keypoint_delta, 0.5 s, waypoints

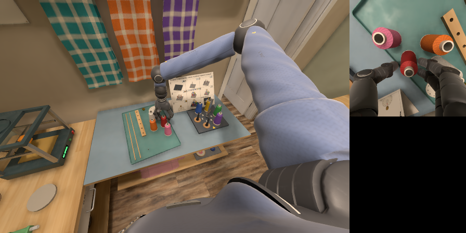R -85 666 605, 0 100 0, -95 0 31, 48, tips 0 -36 177, 15 34 179, -15 35 178. Base. Camera 761, 0 73 68, 100 0 0

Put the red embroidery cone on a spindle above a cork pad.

R500500500473501509525501492t500513497i500489498m500490498 B500500500
